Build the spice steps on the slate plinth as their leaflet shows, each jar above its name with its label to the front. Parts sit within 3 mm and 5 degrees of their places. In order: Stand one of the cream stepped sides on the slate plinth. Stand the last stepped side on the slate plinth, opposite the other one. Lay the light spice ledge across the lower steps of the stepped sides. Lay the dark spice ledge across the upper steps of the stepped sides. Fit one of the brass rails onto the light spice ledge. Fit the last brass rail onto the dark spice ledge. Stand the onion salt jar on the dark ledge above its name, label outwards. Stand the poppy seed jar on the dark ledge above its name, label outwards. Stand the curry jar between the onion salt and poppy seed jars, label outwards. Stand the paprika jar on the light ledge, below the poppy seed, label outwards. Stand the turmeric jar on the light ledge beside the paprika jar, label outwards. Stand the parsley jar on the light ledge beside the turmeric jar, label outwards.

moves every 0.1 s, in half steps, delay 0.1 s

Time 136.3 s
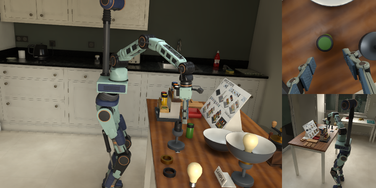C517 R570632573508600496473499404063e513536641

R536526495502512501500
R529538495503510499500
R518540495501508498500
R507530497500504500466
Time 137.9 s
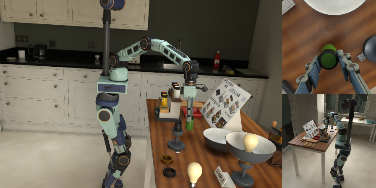C517 R576627575508600497470499404038e516539642

R459412576502466501500
R458424582502462501500
R453432589502458501500
R449432596502456501500
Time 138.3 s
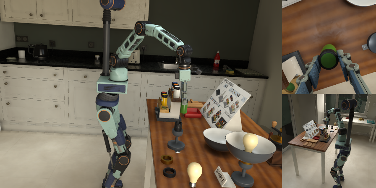C517 R567610592509600499497499400038e506517653

R446430601502454501500
R447432599502454504500
R451442592502458504500
R457454584503460502500
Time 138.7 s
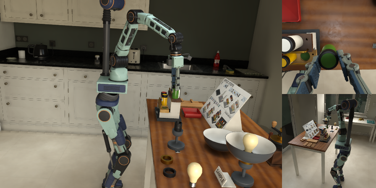C517 R556595613509600502530499405038e492500669

R462474571503466502500
R469500561502472501500
R476536549502478501500
R481564538502482501500
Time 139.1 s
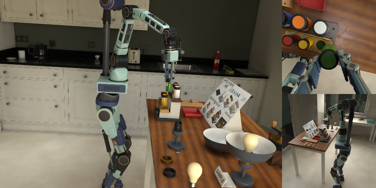C517 R549592628508600504551500414038e483493681

R485580531502484501500
R487578528500486500500
R490562520500492500500
R494542510500496500500
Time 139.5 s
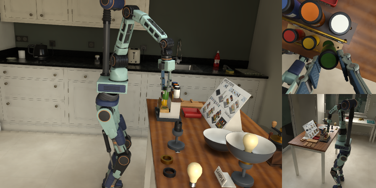C517 R546608635507600506561500420038e483493681

R498520503
hold
hold
hold
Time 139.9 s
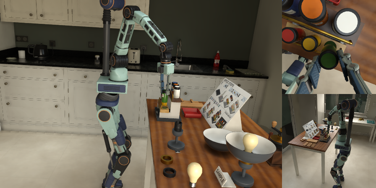C517 R545612636507600506561500421038e485494679

R503504499
R504508500
R504510500
R504510500
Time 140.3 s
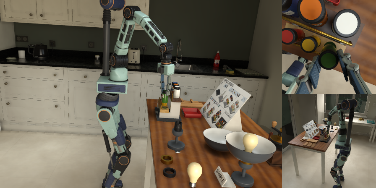C517 R546613636507600506561500421038e485494679

R502516501
R500524500
R500528500
R500526500
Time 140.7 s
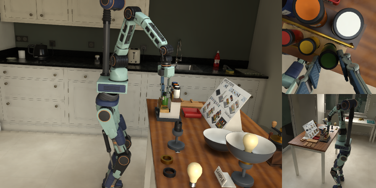C517 R546617636507600506561501421038e487495677

R500522500
R500520500
R500518500
R500514500
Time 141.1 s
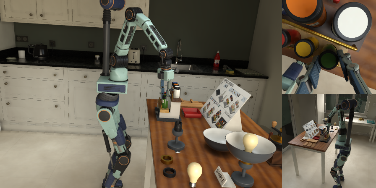C517 R546622636507600506561500421038e488497675

R500508500
hold
hold
R500502500500500500510
R500502500500500500509
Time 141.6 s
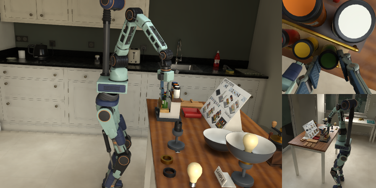C517 R546623636507600506561500421038e489497674

hold
hold
R500490500
R500476500
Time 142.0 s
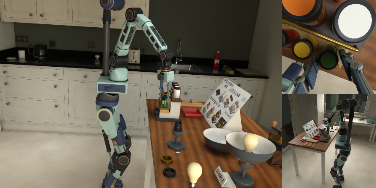C517 R546624636507600506561500421047e489497674

R500460500
R499448502
R497436501500500500532
R494422498
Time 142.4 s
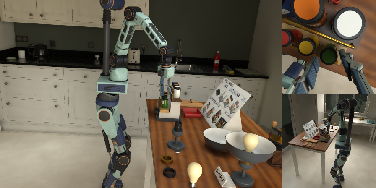C517 R546616636507600506561500421047e486495677

R488414500
R481414500
R479426499
R482446498
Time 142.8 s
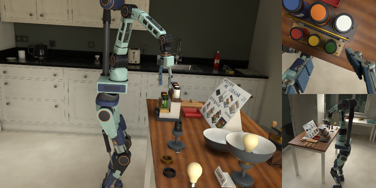C517 R544598636507600505561500421080e480491686

R488470500
hold
hold
hold
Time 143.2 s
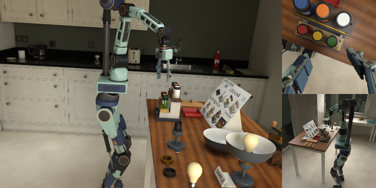C517 R541590636507600506561500421079e477490689

R500500500
hold
hold
hold
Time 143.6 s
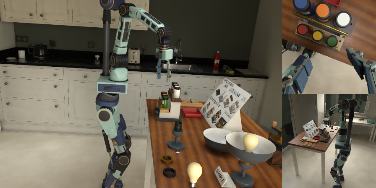C517 R541590636507600506561500421079e477490689

hold
hold
hold
hold
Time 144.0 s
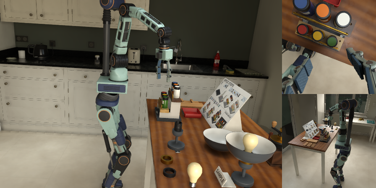C517 R541590636507600506561500421079e477490689

done
